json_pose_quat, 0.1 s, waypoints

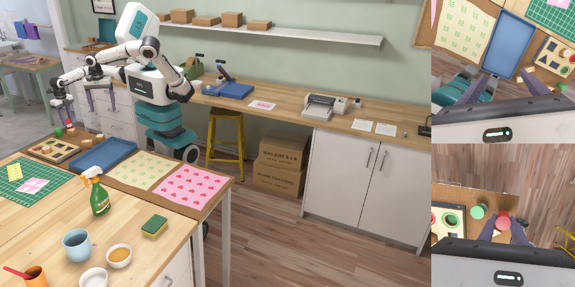R 383 -469 945, 0 0 -100, -98 -19 0, 38. L 364 -44 1148, 0 0 -100, 71 -71 0, 98. Base. Camera 1173 1419 1837, -66 -56 -50, -64 76 -2
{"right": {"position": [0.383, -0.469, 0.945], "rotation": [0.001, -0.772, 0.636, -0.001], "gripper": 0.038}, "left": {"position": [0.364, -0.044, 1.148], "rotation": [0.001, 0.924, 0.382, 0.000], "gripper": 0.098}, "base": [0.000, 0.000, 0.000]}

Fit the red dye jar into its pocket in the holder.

{"right": {"position": [0.386, -0.467, 0.968], "rotation": [0.003, -0.769, 0.639, 0.001], "gripper": 0.028}, "left": {"position": [0.362, -0.020, 1.137], "rotation": [0.001, 0.911, 0.412, 0.000], "gripper": 0.080}}
